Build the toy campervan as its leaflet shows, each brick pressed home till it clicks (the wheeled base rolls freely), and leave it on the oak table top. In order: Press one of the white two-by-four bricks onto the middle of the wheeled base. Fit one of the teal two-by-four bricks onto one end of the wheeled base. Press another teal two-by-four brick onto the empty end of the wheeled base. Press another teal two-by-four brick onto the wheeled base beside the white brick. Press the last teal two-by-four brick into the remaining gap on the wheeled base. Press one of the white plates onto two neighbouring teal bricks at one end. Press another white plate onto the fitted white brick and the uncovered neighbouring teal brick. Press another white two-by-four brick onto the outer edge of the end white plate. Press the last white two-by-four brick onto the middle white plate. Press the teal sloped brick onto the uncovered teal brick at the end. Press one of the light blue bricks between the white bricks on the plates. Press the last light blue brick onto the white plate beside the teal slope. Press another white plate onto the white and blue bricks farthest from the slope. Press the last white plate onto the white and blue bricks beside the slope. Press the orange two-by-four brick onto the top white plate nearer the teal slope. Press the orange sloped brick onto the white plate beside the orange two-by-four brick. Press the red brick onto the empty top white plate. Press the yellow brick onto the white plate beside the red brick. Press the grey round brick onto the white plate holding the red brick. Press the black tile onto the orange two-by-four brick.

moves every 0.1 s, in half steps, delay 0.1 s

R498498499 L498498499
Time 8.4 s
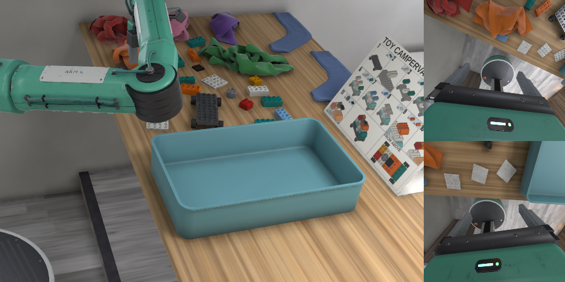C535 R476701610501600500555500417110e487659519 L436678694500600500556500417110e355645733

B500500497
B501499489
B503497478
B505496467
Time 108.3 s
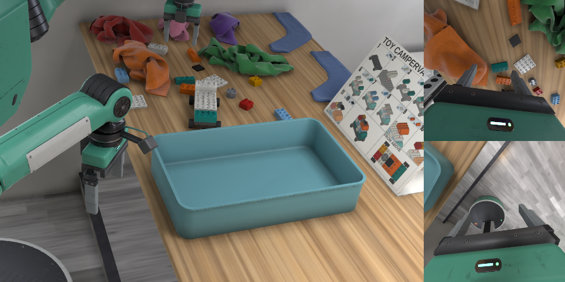C535 R468701487500600500473500404110e407659419 L495726712500600499599500486080e404685726

L442498609502510500500e452522499
L445498606502510500500e458520498
L447498597500510500500e463502499
L458498574500508500500e471484501
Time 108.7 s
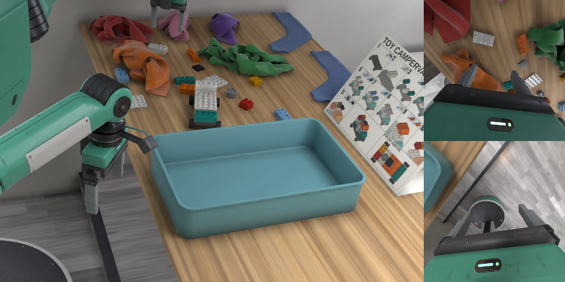C535 R469701487500600500473500404110e407660419 L481726738500600500597499477080e390690726

L473502550502506501500
L486516526
L494532510502500500500
L498552500
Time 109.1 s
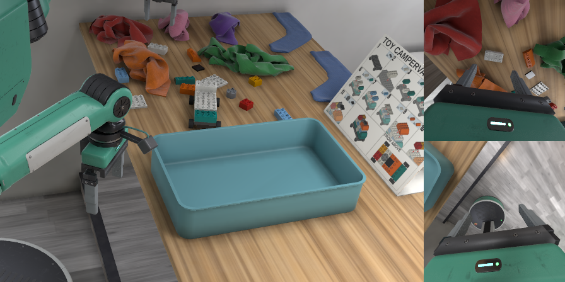C535 R468701487500600500473500404110e407660419 L476727748500600500596500474080e388687726

L498566499e496506499
L498566499e498510499
L498558499
L498538499
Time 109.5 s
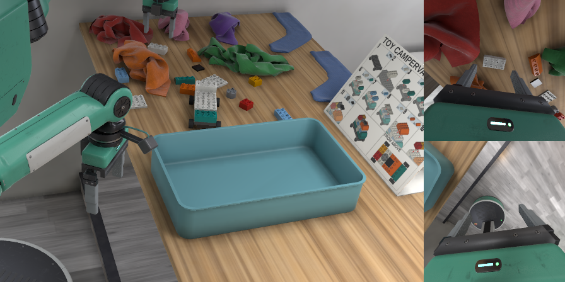C535 R469701487500600500473500404110e407660419 L476740748500600500597500474080e386689726

L498518499
L498504499
hold
hold
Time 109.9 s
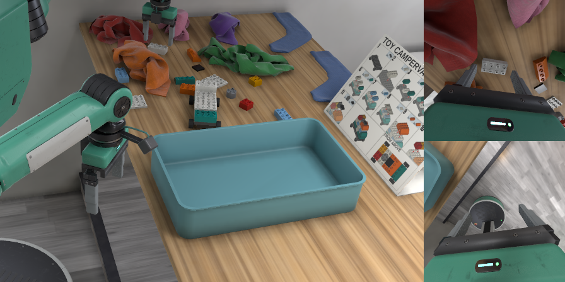C535 R469701487500600500473500404110e407660419 L476746748500600500597500474080e386689726

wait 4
L500496500
hold
hold
hold
L498506499
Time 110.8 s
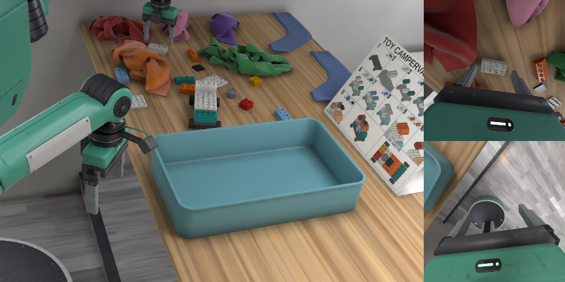C535 R469701487500600500473500404110e407660419 L476746748500600500597500474080e386688726

L496516499
L496524499
L498526499
L498522499e502504500
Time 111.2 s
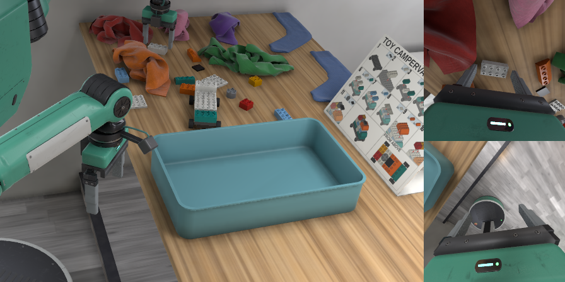C535 R469701487500600500473500404110e407660419 L476751748500600500597500474080e387688726

L498516499e504510499
Le502504500
L498500499
L498498499
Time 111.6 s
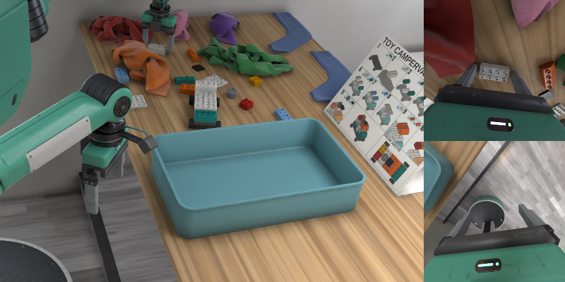C535 R469701487500600500473500404110e407660419 L476753748500600500597500474080e387689726

L498498499500498500460
L498498499500498500460
L498498499500500500460
L498498499500502500490
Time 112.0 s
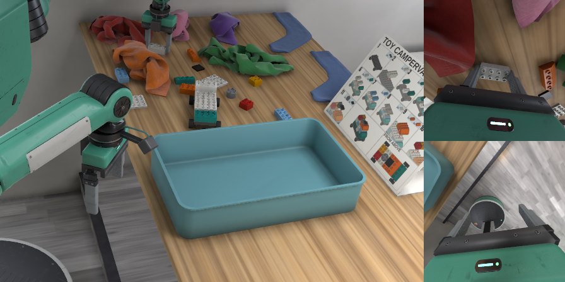C535 R469701487500600500473500404110e407660419 L476753748500600500597500475062e387689726

L498498499500500500490
L498498500500500500490
hold
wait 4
L498490499
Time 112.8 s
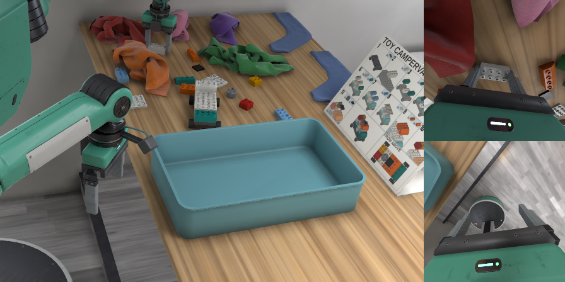C535 R469701487500600500473500404110e407660419 L476753748500600500597500474062e387689726

L498478499
L498454499
L498430499e500500500
L498410499e504498501
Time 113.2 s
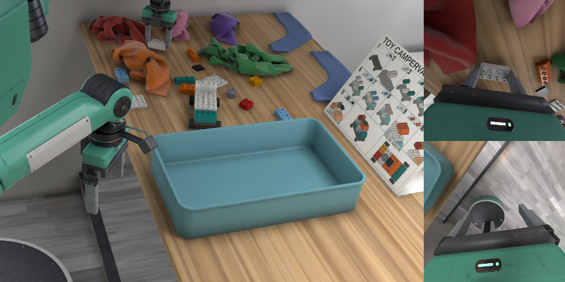C535 R469701487500600500473500404110e407660419 L476747748500600500597500474062e386688726

L500402498e511496502
L499412494e511492502
L503426487e517492502
L510454467500498500500
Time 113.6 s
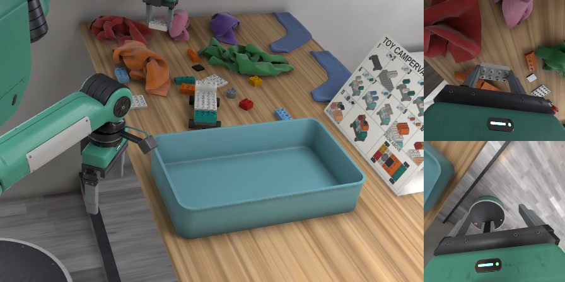C535 R469701487500600500473500404110e407660419 L476727747500600500597500474062e388688726

L523476443500496500500
L534490418500492502500
L541496399500492500500e535494502
L545498388500492500500e548494501
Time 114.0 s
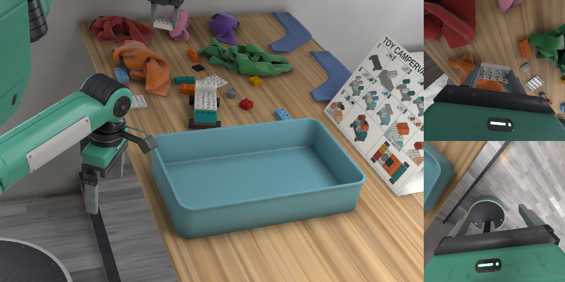C535 R469701487500600500473500404110e407660419 L484725732500600501598500479062e393686726

L544496386498490500500e549490500
L546496386498490500500e557486498
L546498386500490498500e565482497
L546498386500492498500e572480493
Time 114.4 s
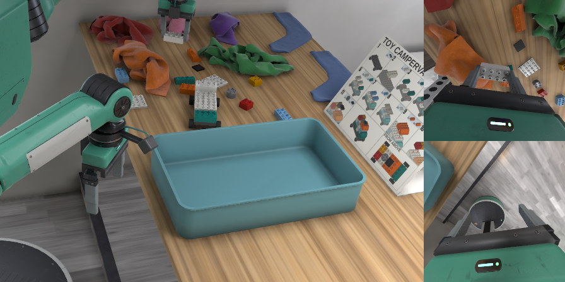C535 R469701487500600500473500404110e407659419 L493724711500600500599500485062e401684726

L544498384498492500500
L546494386498490500500
L546498386500490500500
L546500386500490500500
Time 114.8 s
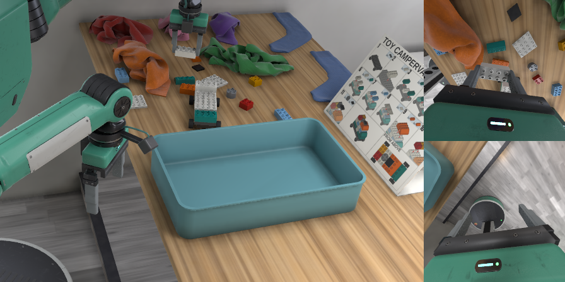C535 R469701487500600500473500404110e407659419 L504725684499600500600501493062e421678723

L546502386500492498500
L544514386500492498500
L543528391500492498500
L539542404500492500500
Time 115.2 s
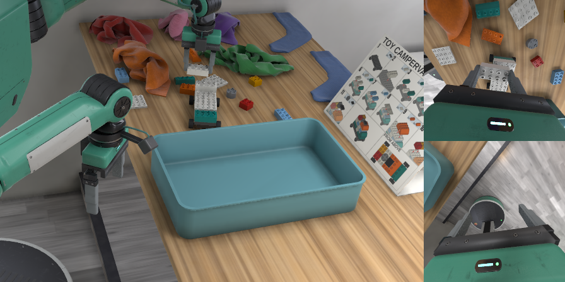C535 R469701487500600500473500404110e407659419 L514728661500600501600500499062e440674716

L533548422498492500500e570488458
L519536450
L508518475500498498500
hold
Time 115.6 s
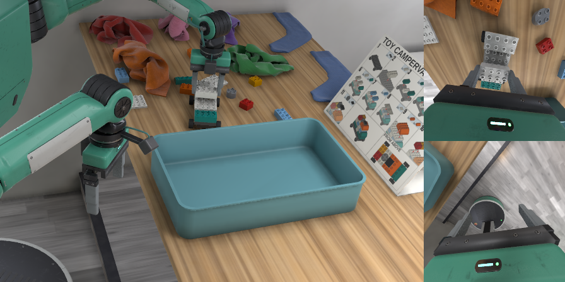C535 R469701487500600500473500404110e407659419 L520736649499600500600501502062e450672710

L498500499
hold
hold
hold
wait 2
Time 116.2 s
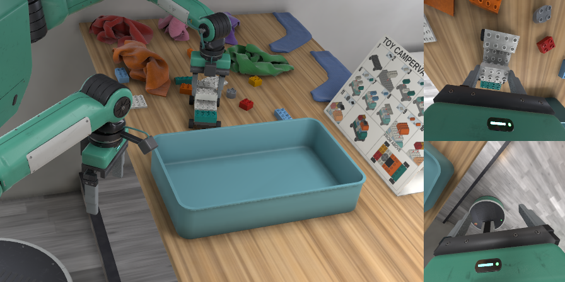C535 R469701487500600500473500404110e407659419 L520736649500600500600500503062e450672710

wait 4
L500502502500500498500
L500506502498500499500
L500508502
L498506500
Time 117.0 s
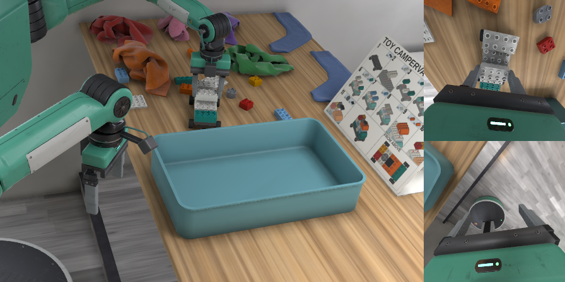C535 R469701487500600500473500404110e407659419 L520737649500600499600500503062e450673710

hold
L494500499
L494500499
L494500499
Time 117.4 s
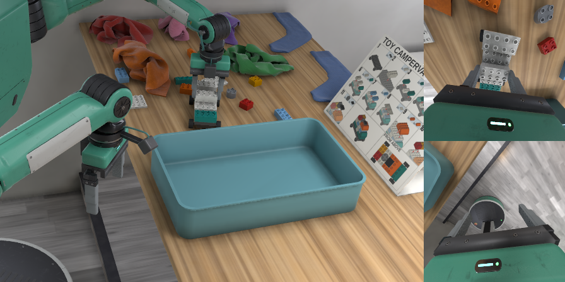C535 R469701487500600500473500404110e407659419 L520738650501600499600499503062e450673710

L496508499
L498518499
L498524500
L499528502
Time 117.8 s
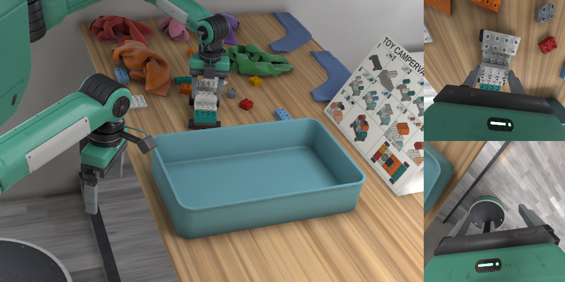C535 R468701487501600500473500404110e407659419 L520739649501600499600499503062e450673710

L499526502
hold
hold
hold
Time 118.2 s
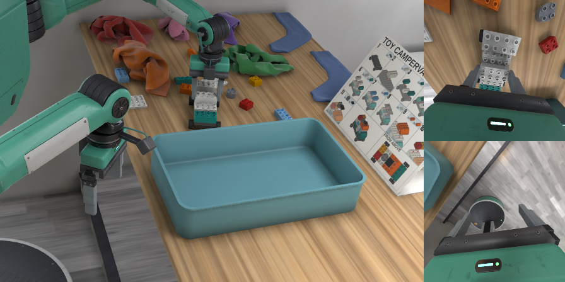C535 R468701487501600500473500404110e407659419 L520739649501600499600499503062e450673710

L499512504
L499500504500500500515
L499498504
hold
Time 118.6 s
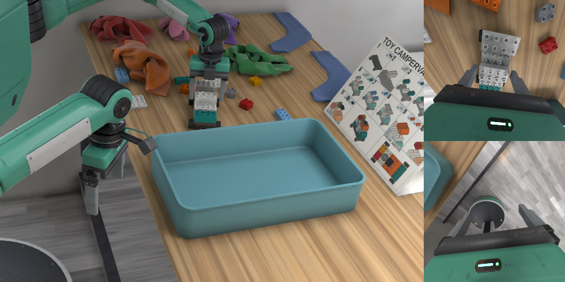C535 R469701487500600500473500404110e407660419 L520740650501600499600499503077e450674710

hold
hold
L498496499
hold
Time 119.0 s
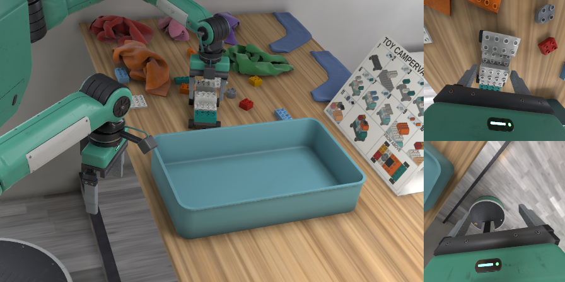C535 R468701487500600500473500404110e407659419 L520739650501600499600499503077e450674710

hold
hold
L498488499
L498476500
L495454505
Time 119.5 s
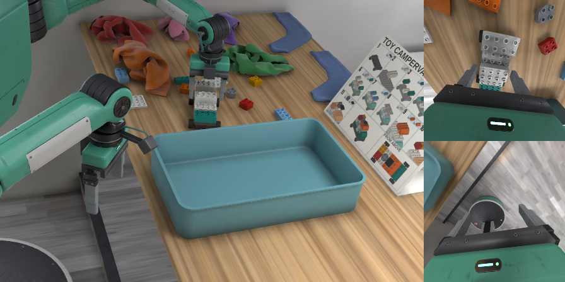C535 R469701487500600500473500404110e407659419 L520738649501600499600499503077e449673710

L491440514500498500503
L484442537500494500500
L476458561500490502500
L466478590500488502500
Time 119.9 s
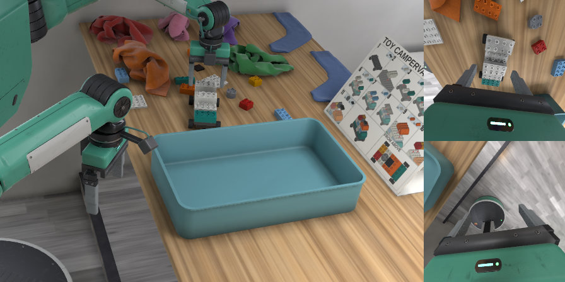C535 R469701487500600500473500404110e407659419 L518727655501600499600499506080e443673714

L460492608500486500500
L458498615502484500500
L458498617502484501500
L459498611500484502500
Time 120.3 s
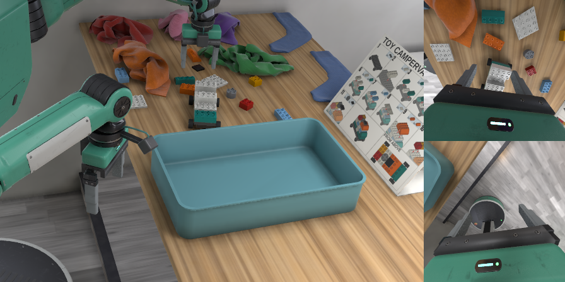C535 R468701487500600500473500404110e407659419 L510726678501600500599499516080e426677722

L463498602500486500500
L470500579502488500500e453516509
L480504552e472514505
L490516525500496500500e490510500
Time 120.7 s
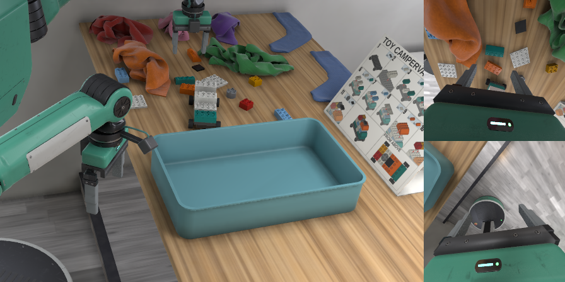C535 R468701487500600500473500404110e407660419 L503726697500600500597500525080e414680725

L496532507500498500500
L496554501
L498568499
L498568499
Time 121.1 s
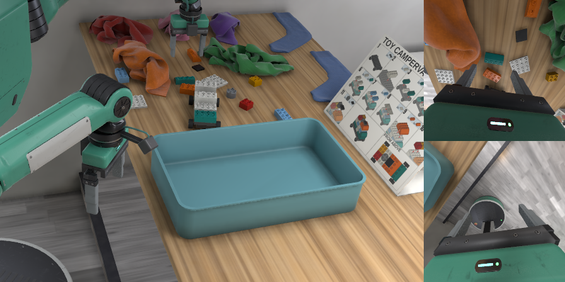C535 R469701487500600500473500404110e407660419 L502735699500600500597500526080e413680725

L498558499
L498538499
L498518499
hold
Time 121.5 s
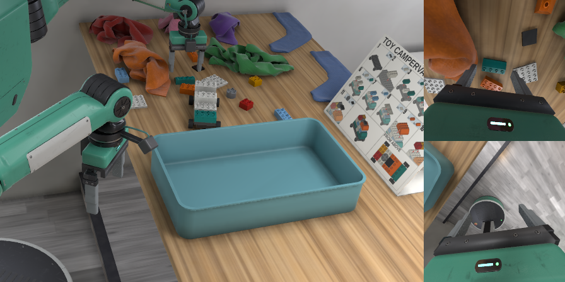C535 R469701487500600500473500404110e407659419 L502745699500600500597500526080e414680725

hold
hold
L499506496
L499518496
L498528499
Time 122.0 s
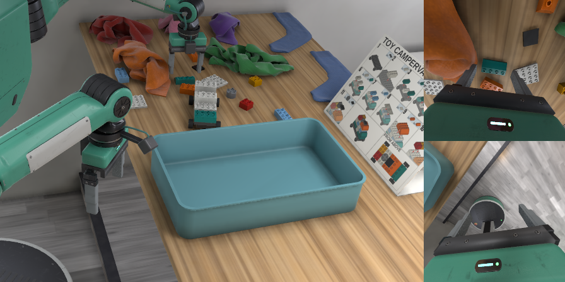C535 R468701487500600500473500404110e407659419 L502747699500600500597500526080e414680725

L498530499
L498528499
L498520499
hold
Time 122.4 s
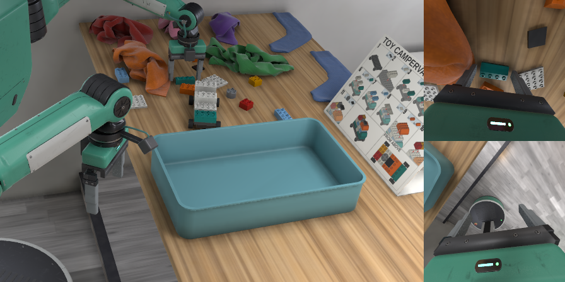C535 R469701487500600500473500404110e407659419 L502754699500600500597500526080e415679725

L498502499
hold
L498502500500500500460
L498502500500500500460
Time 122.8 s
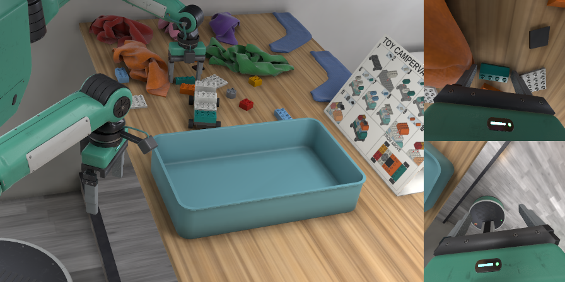C535 R468701487500600500473500404110e407659419 L502754699499600500597501526074e416679724

L498500500501500498460
L498500500501500498490
L498502500500498498490
L500502500500498498490
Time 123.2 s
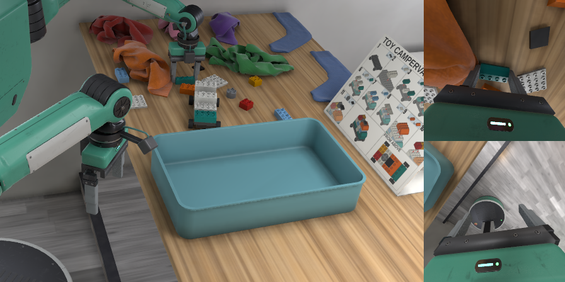C535 R468701487500600500473500404110e407660419 L502754699499600500597501526063e416679724

hold
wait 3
L498492500
L498480500
L498452499
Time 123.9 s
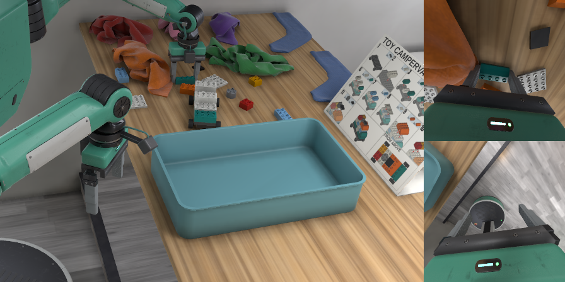C535 R469701487500600500473500404110e407660419 L502754699499600500596501526063e416679724

L498424499
L497408497e498506499
L499410494500496502500e504506499
L503434485500484502500
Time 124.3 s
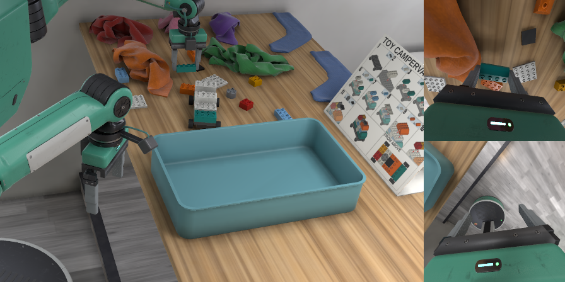C535 R468701487500600500473500404110e407660419 L502738699500600500596500527063e413681725

L506462472500468502500
L510484456500448500500
L513494443500430500500
L514496437500422500500
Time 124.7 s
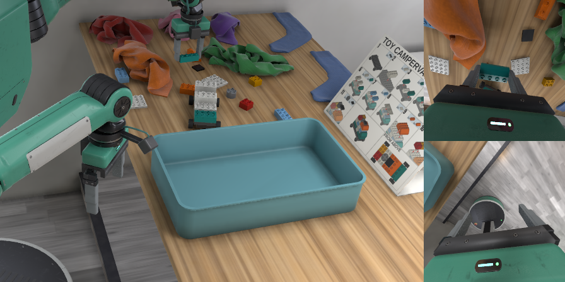C535 R469701487500600500473500404110e407660419 L504731692500600500585500553063e418679724

L513496435500422500500
L513498435500422500500
L515498435500420500500
L515498435500420500500
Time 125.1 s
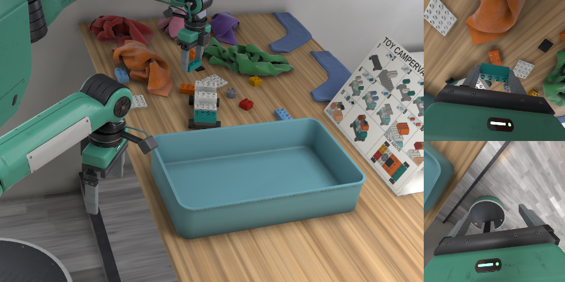C535 R469701487500600500473500404110e407660419 L507731680500600500549500587063e424677722

L513498435500420500500
L513496435500420500500
Re502502501 L513496435500420500500e552484477
L515498435500418502500e554482475
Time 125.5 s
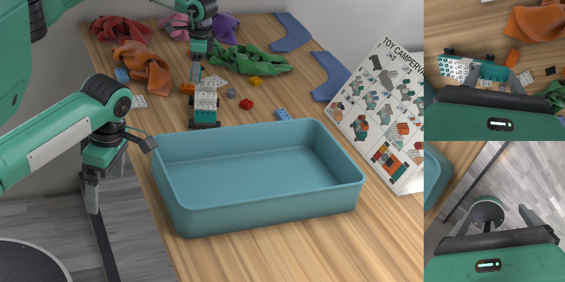C535 R469701487500600500473500404110e407660419 L511731665500600500486500599063e436675718

L515496435500420500500e551482473
L513498435500420500500
L515496435500420500500
L515498435500418500500
